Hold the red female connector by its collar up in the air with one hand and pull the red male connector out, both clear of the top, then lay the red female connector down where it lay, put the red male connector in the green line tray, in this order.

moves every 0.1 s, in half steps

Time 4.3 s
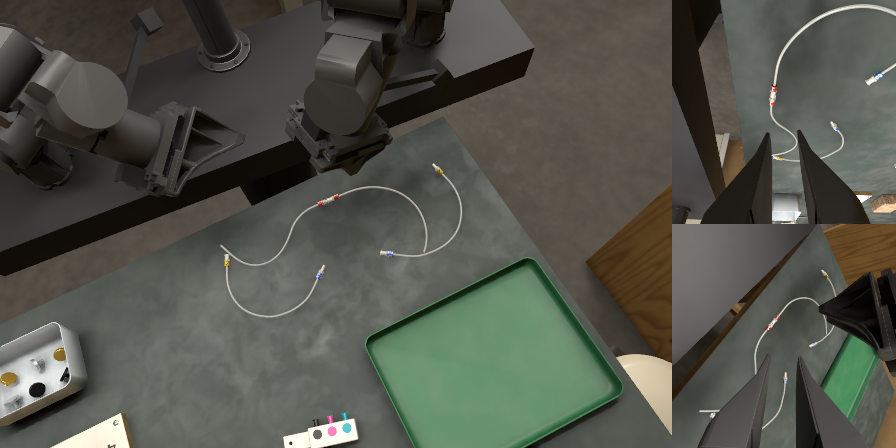C566 R456625333564576504572441464022 L487638331460589480554505416022

L466564499488538506500
L473562500489532504500
L482548501492524504500
L490530500493516502500
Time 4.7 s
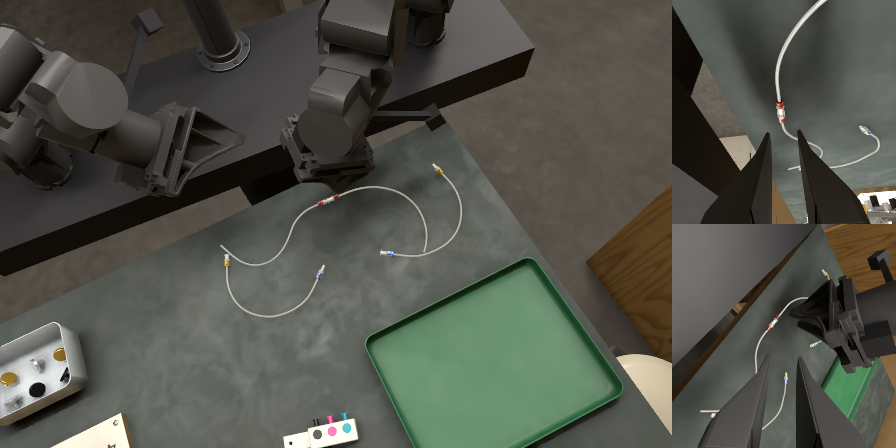C566 R455625333564577504572441464022 L482649331453586482536500407022

L494514501
L498506503500502500500
hold
hold
L496510502
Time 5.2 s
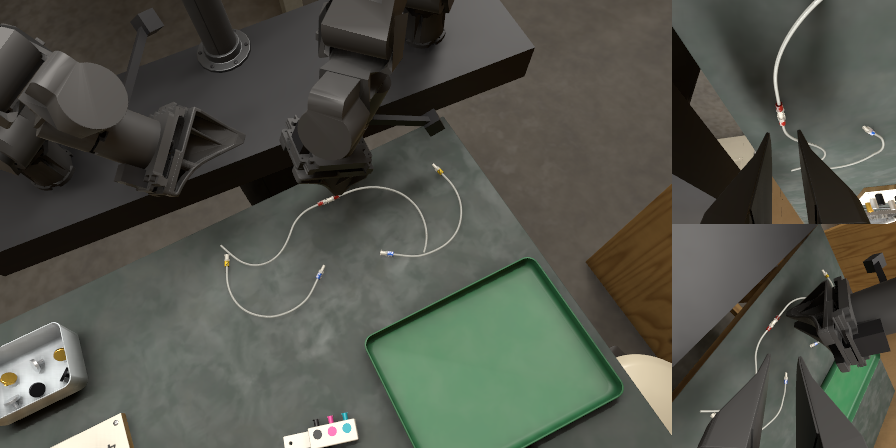C566 R455625333564577504572441464022 L482650331453586482535499406022

L490522503503498500500
L489530504503496500500
L493532502
L499530502
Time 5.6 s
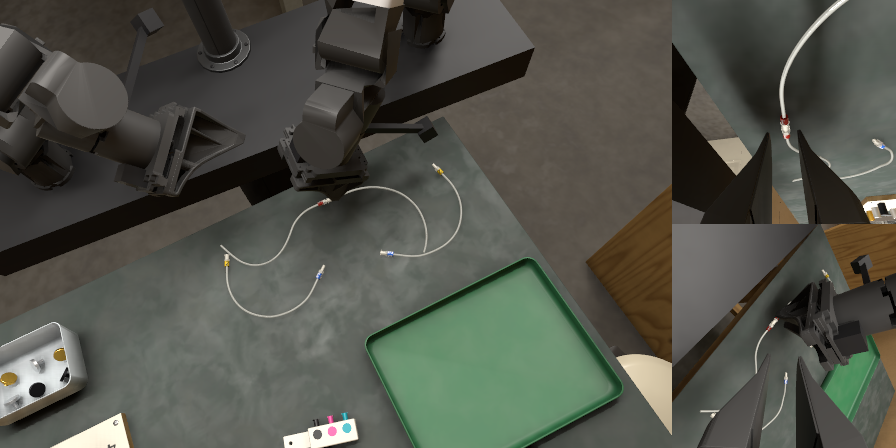C566 R455625333564577504572441464022 L480655331453586482536500407022

L500528500
L499522502
L500518500501498498500
hold
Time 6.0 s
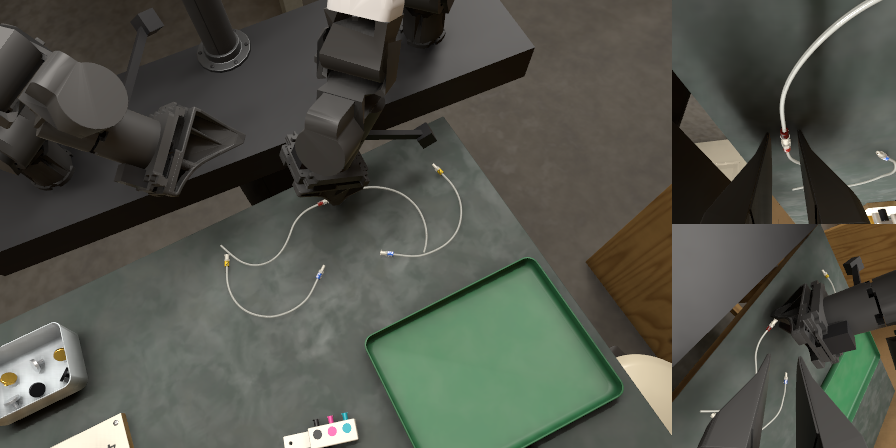C566 R455625333564577504572441464022 L480658331453586482537500407022

L502512501
hold
hold
L499512502500500500478
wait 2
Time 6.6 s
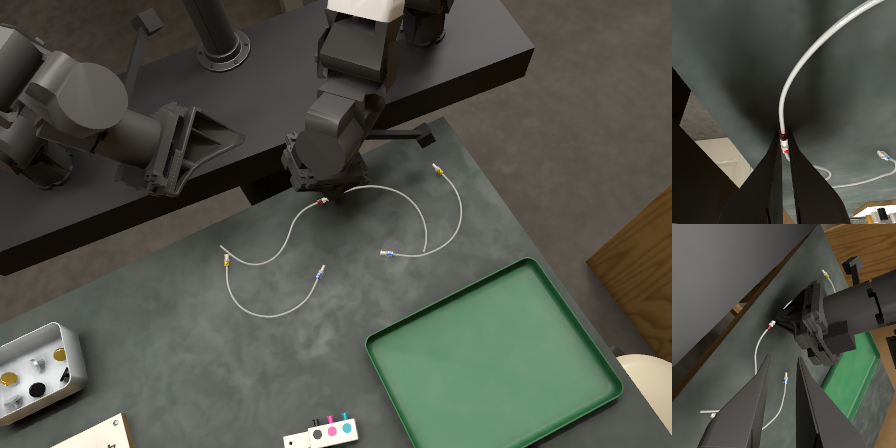C566 R455625333564577504572441464022 L480658331452586481537501407006

hold
L503508502
L504496501498498499500
L504478501497494500500
L500456497494486505500
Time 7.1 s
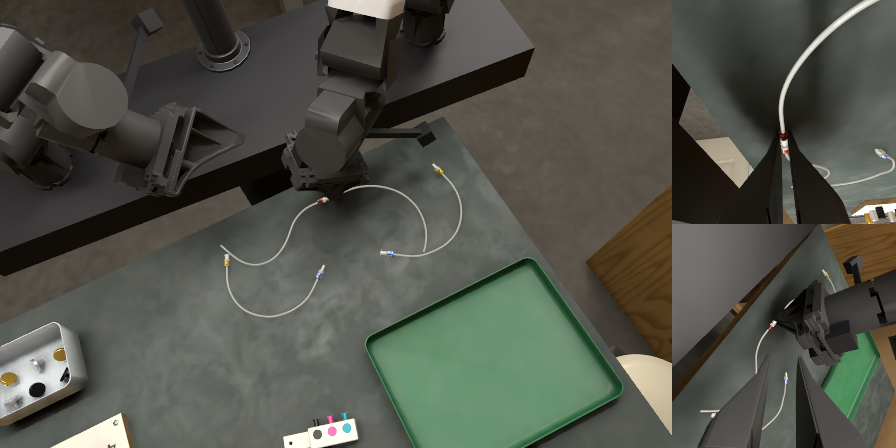C566 R455625333564577504572441464022 L480656331452586480539500408006

R503502500498502499500 L496442492487480510500
R516512489496510499500 L493442490485476514500
R531522478491518498500 L493448490486474515500
R544536468487526498500 L493456490486474515500
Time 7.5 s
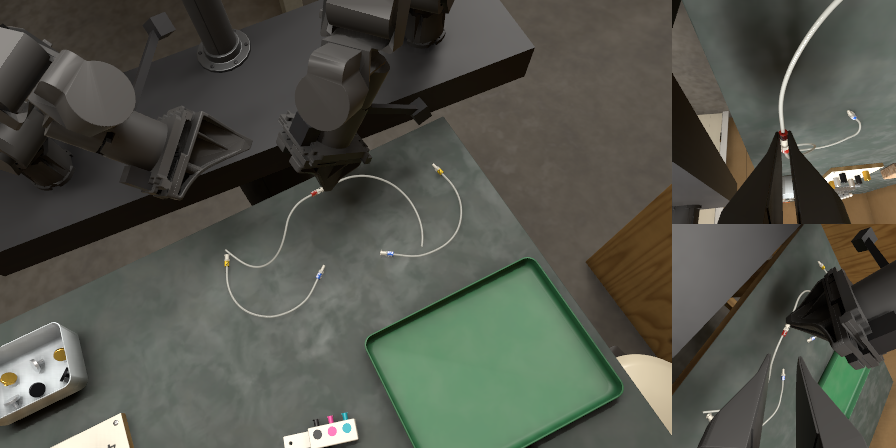C566 R459627331565576498569439461022 L479645329450579465553496415006

R549540464484530498500 L493462490486474515500
R541536468487526498500 L496470492489480512500
R531526478490518497500 L498478493491486508500
R516516489
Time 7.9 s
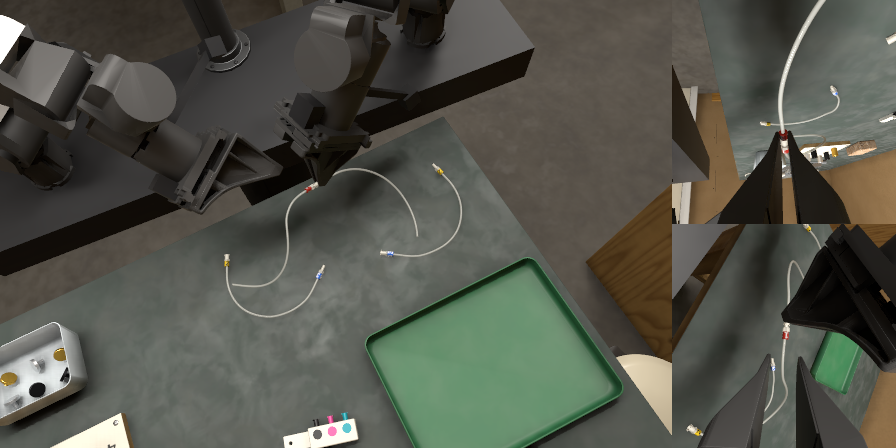C566 R467633325565574479561434456022 L478639327449572452565495424006

L498496499
hold
hold
hold
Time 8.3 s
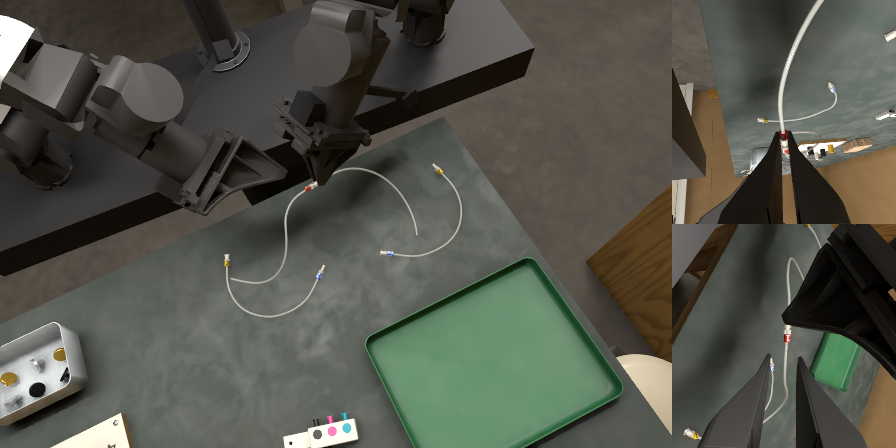C566 R468634324564573478560434456022 L478639327449571451566495425006

hold
hold
R514514495
R528524489501498498500
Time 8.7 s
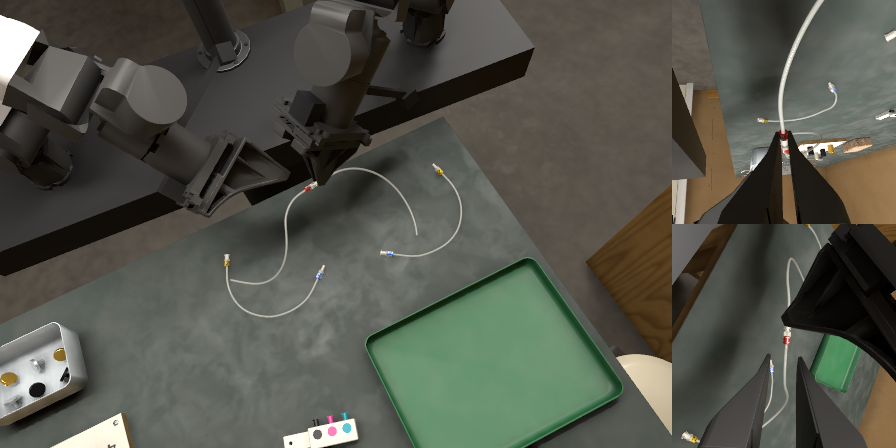C566 R469635324564573478560434456022 L478639327449571451566495425006

R534528488501496498500
R532522487
R530516490500498497500
R523514492
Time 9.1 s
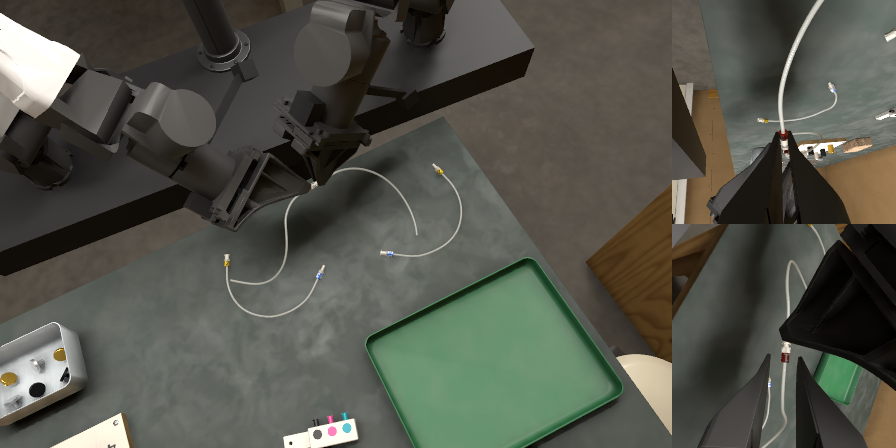C566 R475640322565573480561434456022 L478639327449571451566495425006

R515512494
R510508497
hold
hold
hold
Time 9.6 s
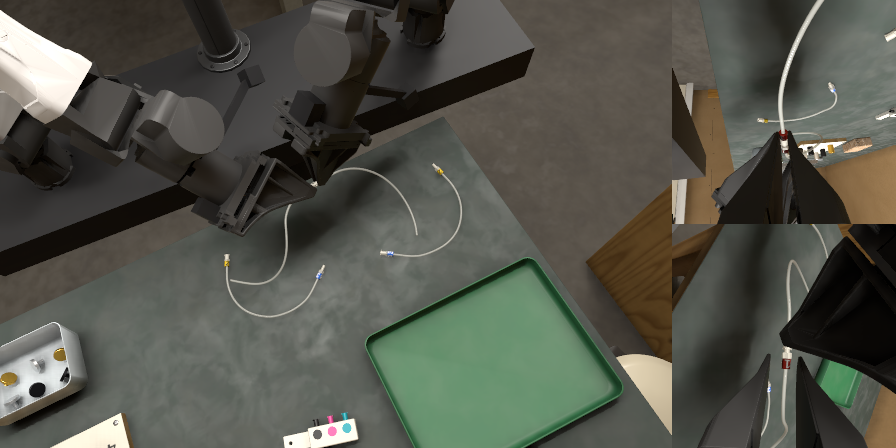C566 R476641322565573480561434456022 L478639327449571451566495425006

R505498496500500500478
R506496495498500499500 L502500501502498501500
R500494483494502498500 L513508510513498500500
R493494470487504498500 L523518520526500499500
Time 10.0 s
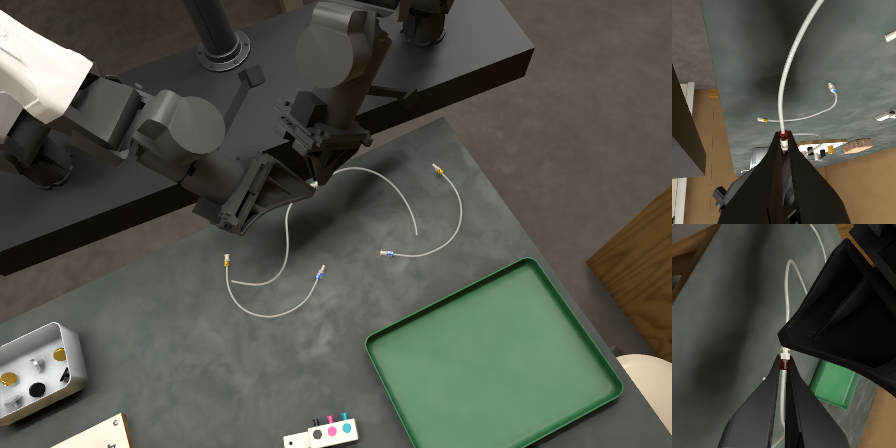C566 R476641321566572479560432458006 L479638326449572453566497425006

R490492453482508497500 L534524531536500499500
R487492440480512497500 L544534545545498496500
R483494430477518498500 L552542561553494492500
R478496423476522499500 L555552576562492491500
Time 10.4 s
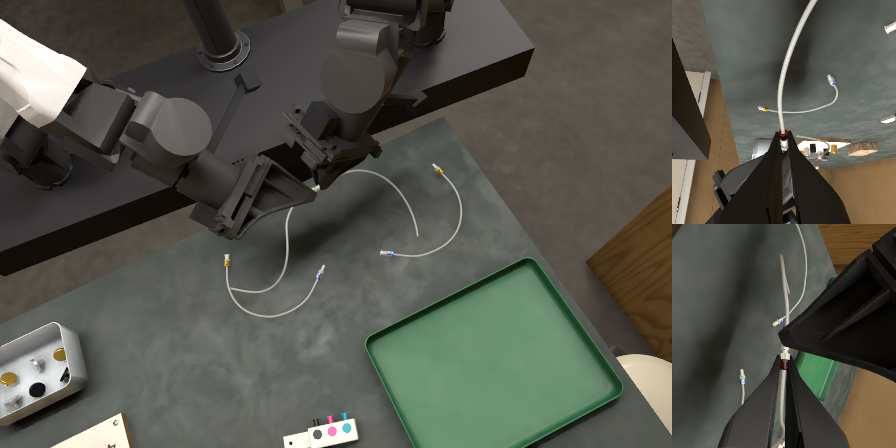C566 R478637316571565474556425465006 L480635323442572461563510423006

R476500425472522497500 L552554581565492494500
R477502428469520492500 L548556583568494499500
R479504432464518488500 L543554582569496502500
R479502434467520488500 L543554582567494500500
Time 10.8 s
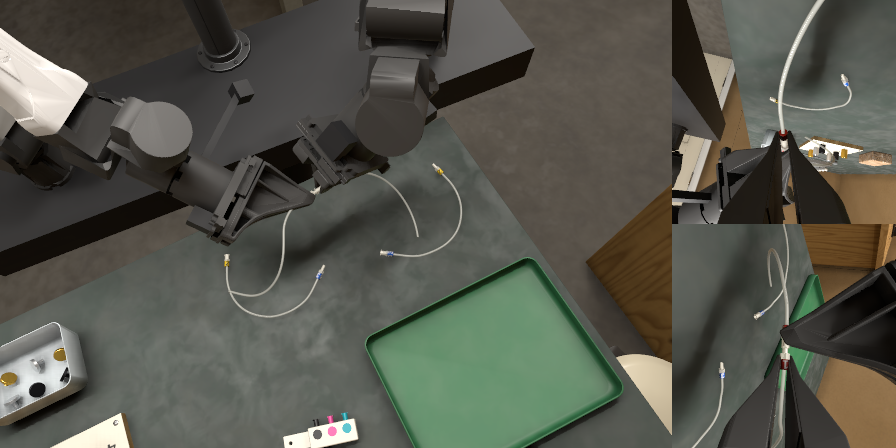C566 R478636315579553469548415478006 L480634322431568474557529423006

R478504436482526501500 L545556586552492484500
R477508438499532514500 L548560589537488468500
R476510439508534523500 L552564591527488458500
R486506462512524521500 L534544568512492461500
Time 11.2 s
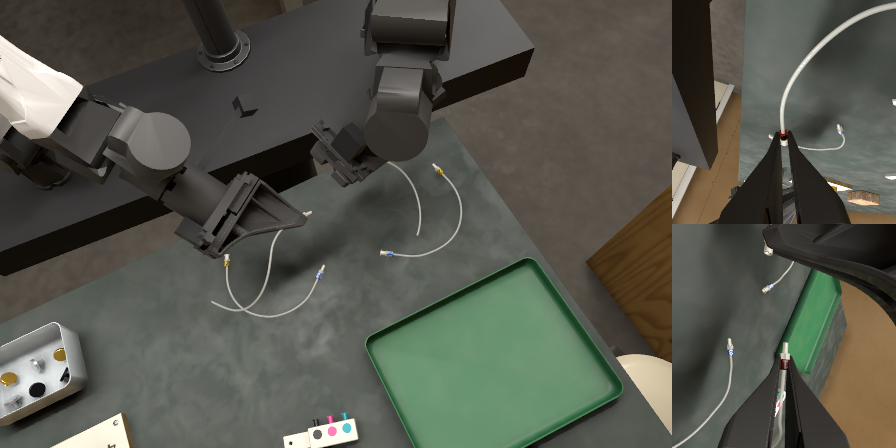C566 R475638308570560462552420470006 L486642331443579479565528429006

R494500488516514519500 L521518536494498468500
R495500494517512518500 L515508516484500471500
R495500494518512516500 L514508511482500474500
R495500496516510515500 L512510507482500477500
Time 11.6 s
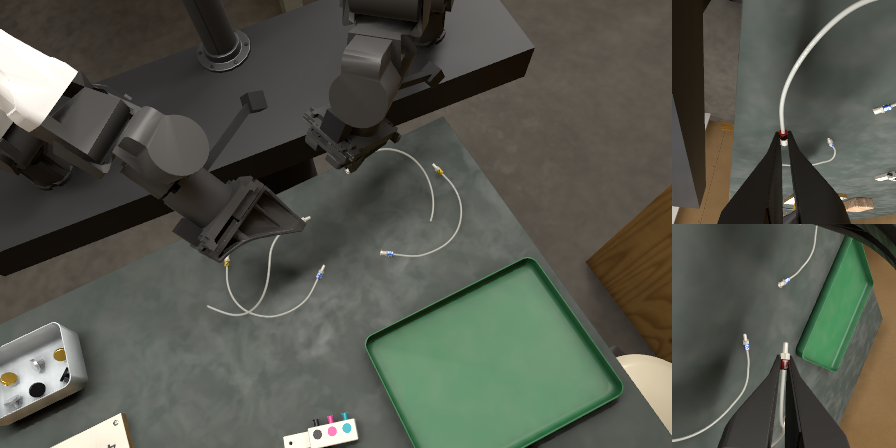C566 R474639308560573466559431457006 L489644334458586470569508428006

R497498498513506510500 L508508503489500484500
hold
hold
hold
hold
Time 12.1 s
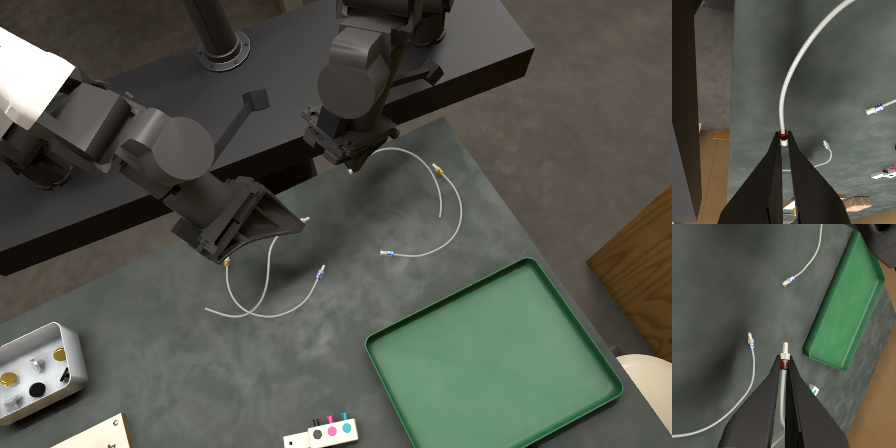C566 R473638308557575468560435454006 L489645335463587468569503427006

R503486490504500501500 L491506496497508500500
R506470482509498502500 L480516493497518500500
R508450473514498501500 L473526490498530499500
R507442470517496500500 L468534489498536499500
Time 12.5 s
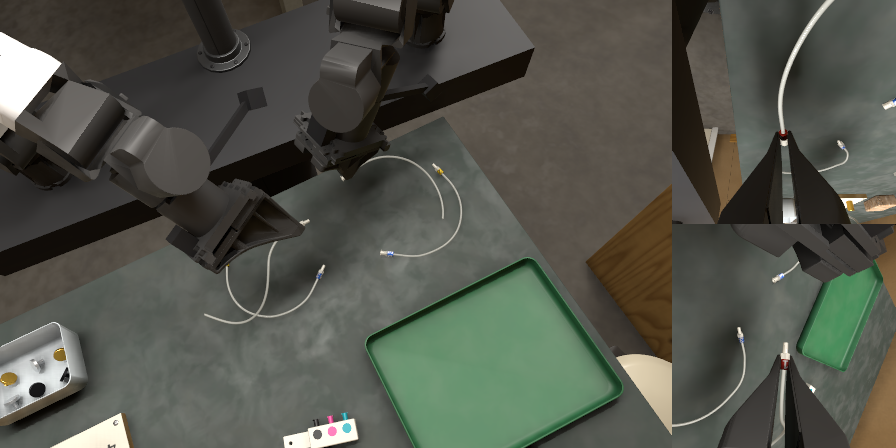C566 R474632304557578474561439450006 L485648333459587473558502418006

R506446475514496501500 L468540486497538500500
R506460482510498500500 L469544484497536500500
R504480491 L478542489497526500500
L488534493497516500500
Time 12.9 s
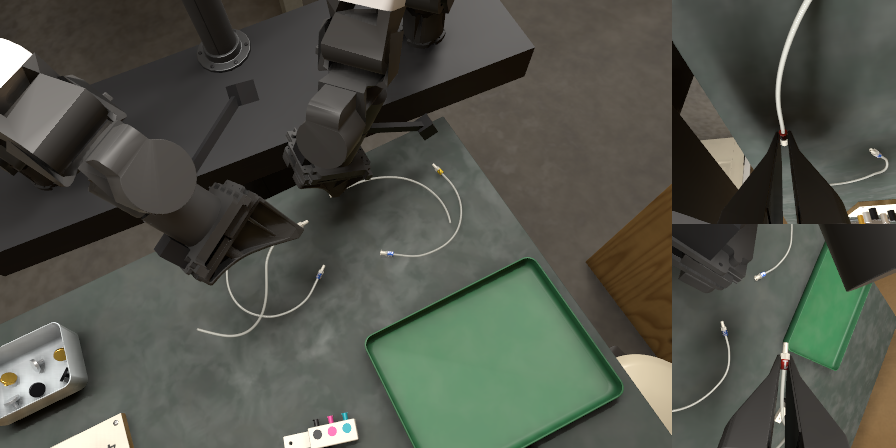C566 R475626301557580479562442447006 L481657331454586480540500408006

L495524496
L497516500500504500500
L499512502
L501512506
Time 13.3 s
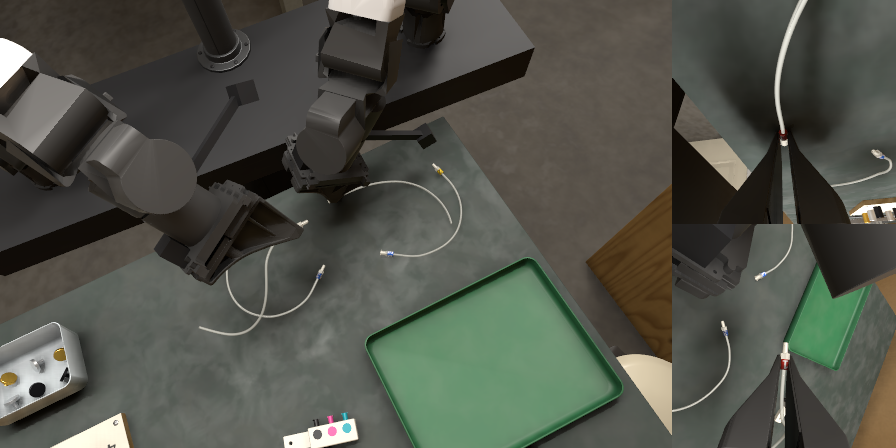C566 R475626301557580479562442447006 L480658330453586480538499408006

hold
hold
L502512507504502498516
hold
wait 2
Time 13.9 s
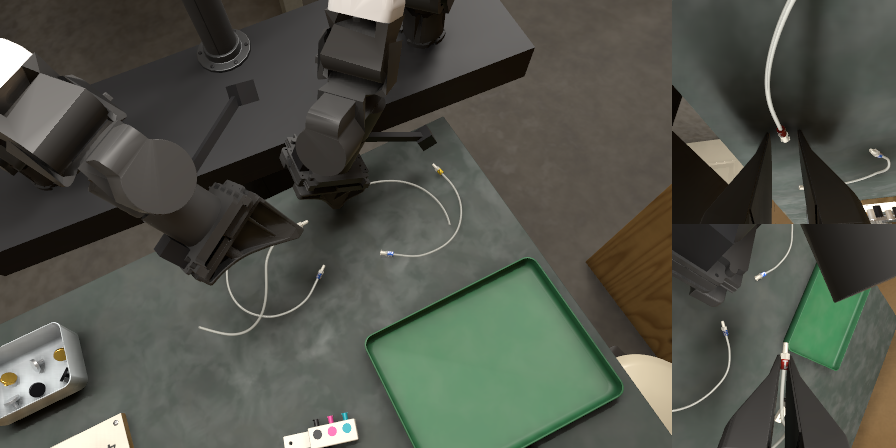C566 R475626301557580479562442447006 L480658329453586479538498407022

L500498513
L502474514
R513502492 L513446520
R536502479 L528422529
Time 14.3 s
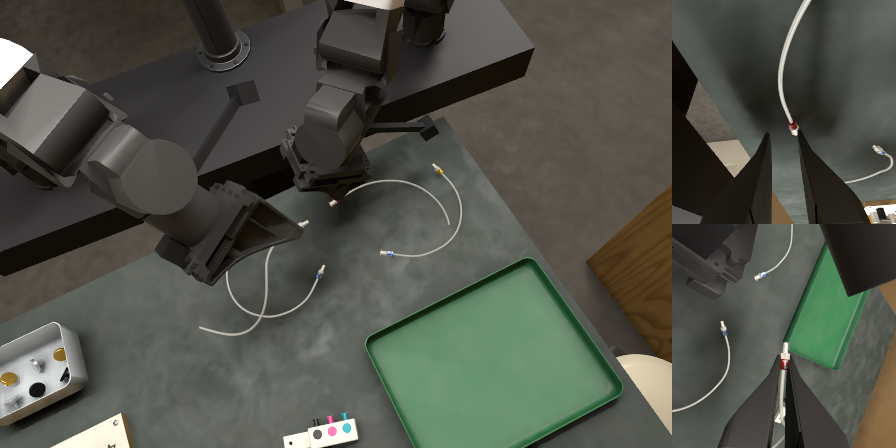C566 R476626301557580479562442447006 L482653332454587482538501407022

R562502464 L548420546
R585502454 L566430559
R600504447 L572444571
R602506447 L574452578
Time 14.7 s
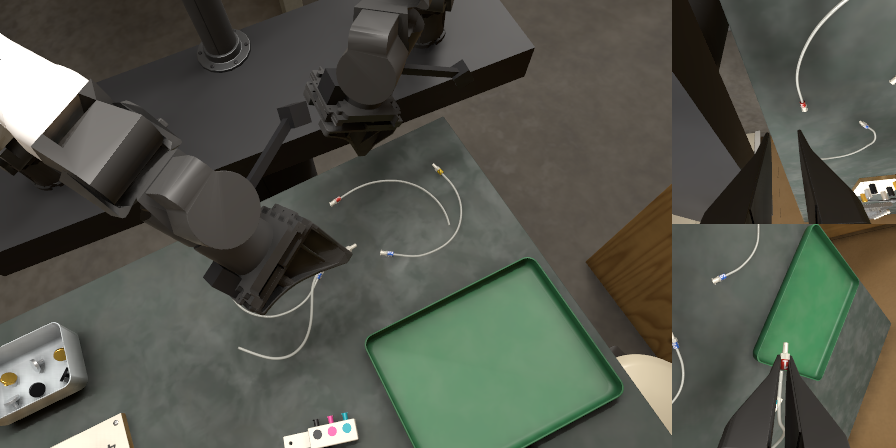C566 R491625292557579479561442447006 L493639342453586481537499407022

R601508448502498501500 L564458571
R600510450 L546470552
R603514450 L526482535
R603516450 L511490516
